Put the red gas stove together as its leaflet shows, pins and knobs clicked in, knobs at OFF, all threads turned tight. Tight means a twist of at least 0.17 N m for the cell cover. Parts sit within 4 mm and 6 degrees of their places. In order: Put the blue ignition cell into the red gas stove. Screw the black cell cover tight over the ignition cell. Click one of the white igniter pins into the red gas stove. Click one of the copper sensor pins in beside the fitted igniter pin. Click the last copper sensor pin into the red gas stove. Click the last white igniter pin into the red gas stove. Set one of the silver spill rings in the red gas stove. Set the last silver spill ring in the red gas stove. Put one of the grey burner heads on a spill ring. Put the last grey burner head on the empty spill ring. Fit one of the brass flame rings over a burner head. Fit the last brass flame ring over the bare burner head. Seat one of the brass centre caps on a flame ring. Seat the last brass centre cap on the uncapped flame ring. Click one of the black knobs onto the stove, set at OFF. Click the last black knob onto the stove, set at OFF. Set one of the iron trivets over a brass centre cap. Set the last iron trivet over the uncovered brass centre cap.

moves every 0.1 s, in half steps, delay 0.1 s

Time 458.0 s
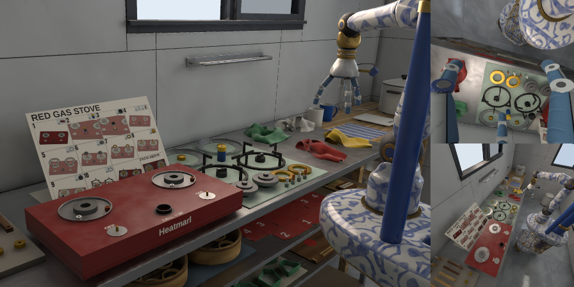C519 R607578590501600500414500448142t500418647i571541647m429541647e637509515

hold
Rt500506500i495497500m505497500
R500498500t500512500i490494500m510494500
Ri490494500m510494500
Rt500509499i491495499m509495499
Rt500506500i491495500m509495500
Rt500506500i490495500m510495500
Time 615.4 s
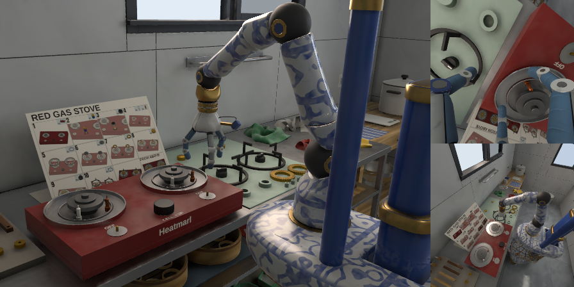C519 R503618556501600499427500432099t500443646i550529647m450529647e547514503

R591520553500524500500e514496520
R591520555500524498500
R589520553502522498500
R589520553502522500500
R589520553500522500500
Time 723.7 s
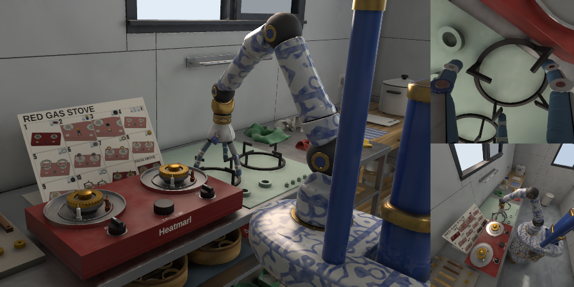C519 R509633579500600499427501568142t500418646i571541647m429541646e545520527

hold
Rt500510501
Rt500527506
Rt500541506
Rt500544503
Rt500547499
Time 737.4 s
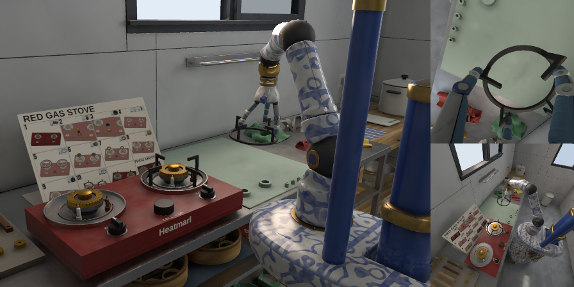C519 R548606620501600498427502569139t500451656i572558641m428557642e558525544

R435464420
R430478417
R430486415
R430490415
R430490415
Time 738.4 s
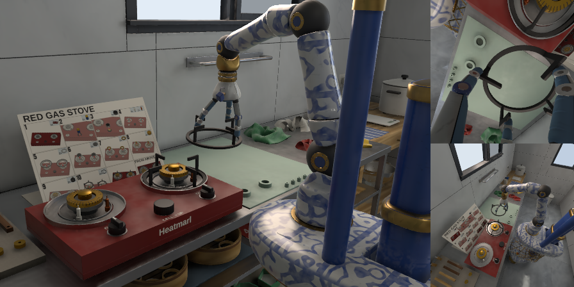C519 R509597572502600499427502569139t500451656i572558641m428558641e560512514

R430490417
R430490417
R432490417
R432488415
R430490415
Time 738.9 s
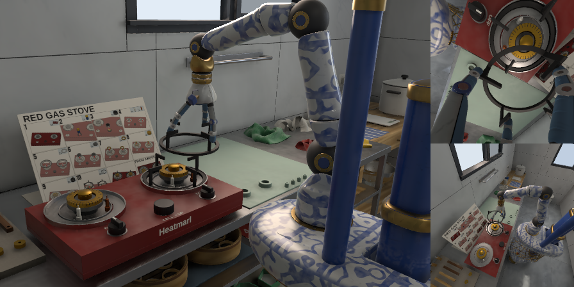C519 R490595549502600499428502569139t500451656i572558641m428558641e557512510

R430490417
R430490417
R432490417
R432490415498500502500e458512483
R432490415
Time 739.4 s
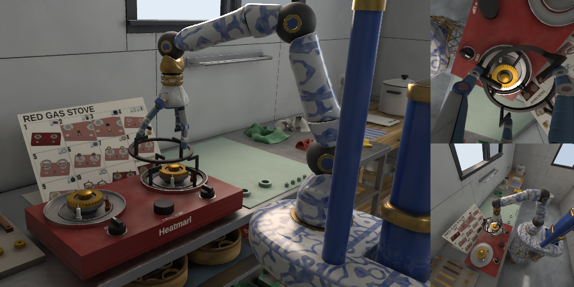C519 R471593526502600499428502569139t500451656i572558641m428558641e547515507

R430490417500500502500
R433490418
R430492417
R432492417
R432494415
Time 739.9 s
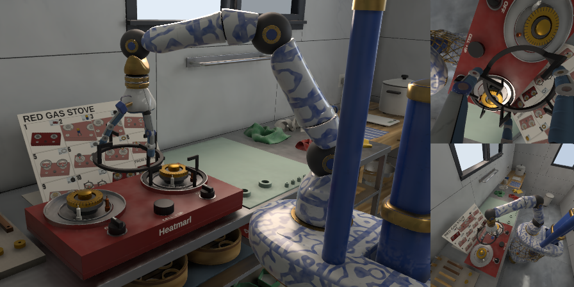C519 R453592503502600499428502569139t500451656i572558641m428558641e532522502

R432502415500500502500
R433514418
R440536427
R448558438
R466566459
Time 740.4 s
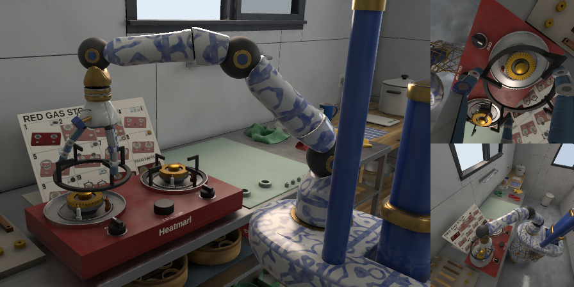C519 R436600482503600499428503569139t500451656i572558641m428558641e515537494

R485562482
R495544497500500502500
R500528502
R500512502
hold
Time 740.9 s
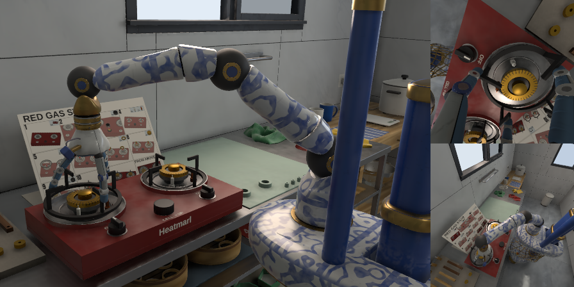C519 R433611480503600499428503569139t500451656i572558641m429558641e512540492

hold
hold
hold
R502496502498500498500
R502498502495498497500
R502502502
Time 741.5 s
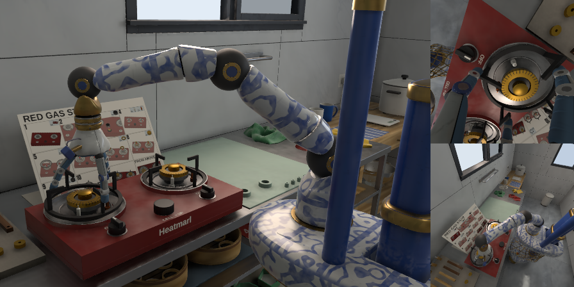C519 R434611480504600497428505569139t500451656i572558641m429558641e511541493

R502506500500500500500
R502508500
R500510502
R500508502
R500508500
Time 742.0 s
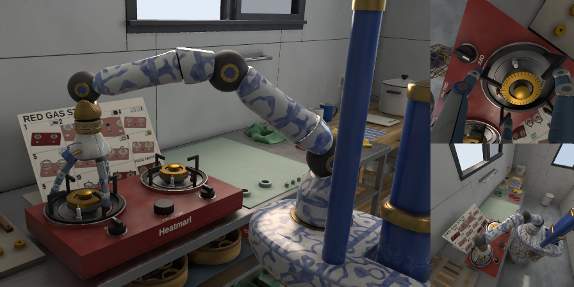C519 R434615480505600496428506569139t500451656i572558641m429558641e511541494

R500506500
R500502500
R502500500
hold
R500500500
hold
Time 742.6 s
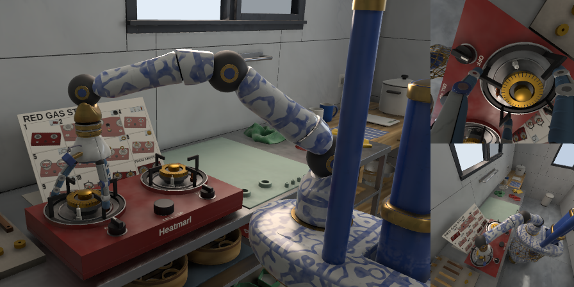C519 R434616480505600496428507569139t500451656i572558641m428558641e510542494

R500502500500500500500t500534495i496491504m504491504
Rt500512500i499496502m501496502
Rt500499500i501500500m499500500
Rt500497500i502499500m498499500
R500502500t500498499i502499499m498499499
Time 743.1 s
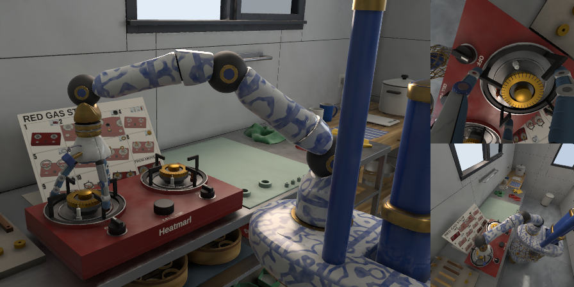C519 R434616480505600495428507569142t500448656i572560640m428560641e510542494

Rt500498499i503500498m497499498
Rt500482495i505498497m495498497
Rt500462485i512495494m488495494
Rt500456480i514497492m485497492
Rt500463479i517502490m483502490
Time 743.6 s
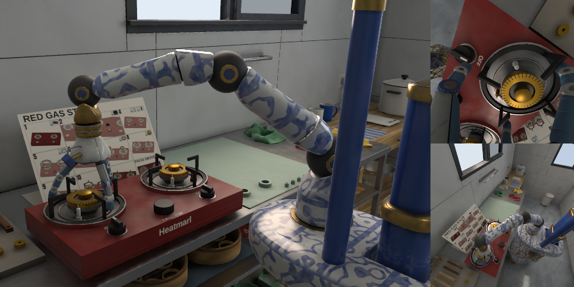C519 R434616480505600496428507569142t500415644i582556635m418555635e510542494

Rt500477484i515503490m485503490
Ri510500494m490500494
Rt500495495i503497499m496498498
Rt500498498m499498500
hold
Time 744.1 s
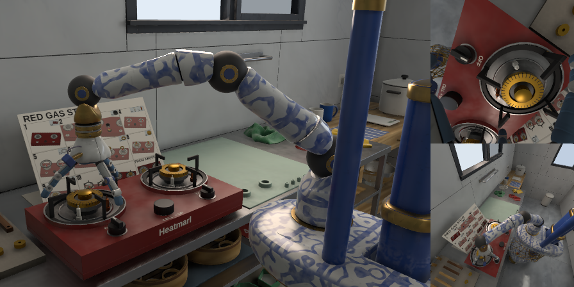C519 R434616480505600496428507569142t500392627i594555629m405555629e510542494

R500496500
R500490500
R500482500
R502474500
R504466497
R509460492
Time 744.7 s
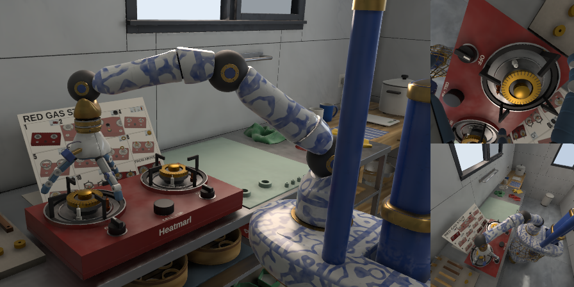C519 R434612480505600496428507569142t500391627i594555629m405555629e511541494

R517452483500500502500
R530444472502500502500
R536438465503500504500
R538440463503500504500
R535450467505500503500
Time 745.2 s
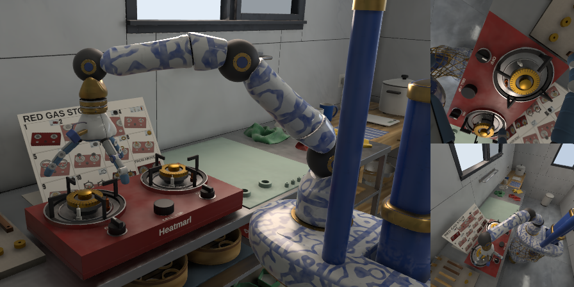C519 R441597473502600497428504569142t500391627i594555629m405555629e520532491

R528460473505500503500
R519472482
R512480490500500502500
R507492495
hold
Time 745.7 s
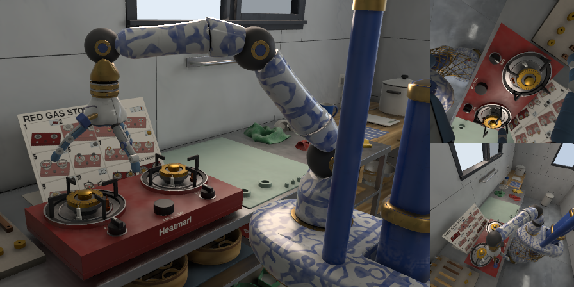C519 R447589468499600500428500569142t500391627i594555629m405555629e526527489

hold
hold
R500498500
hold
hold
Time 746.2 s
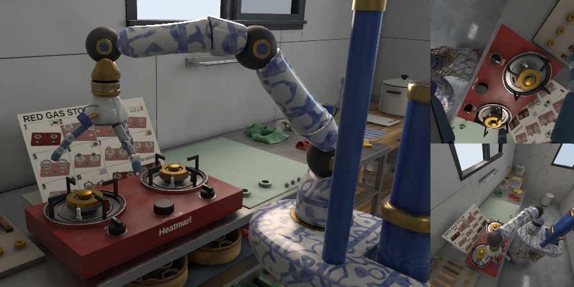C519 R447589468500600500428500569142t500391627i594555629m405555629e526527489

hold
R500500500
hold
hold
hold
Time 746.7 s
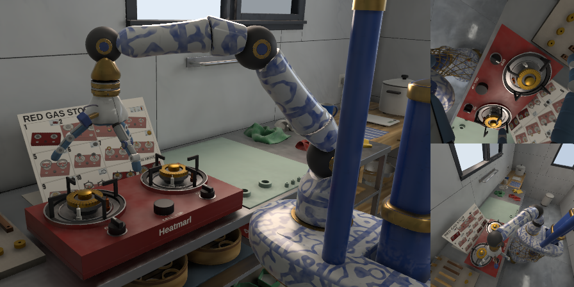C519 R447589468500600500427500569142t500391627i594555629m405555629e526527489

done
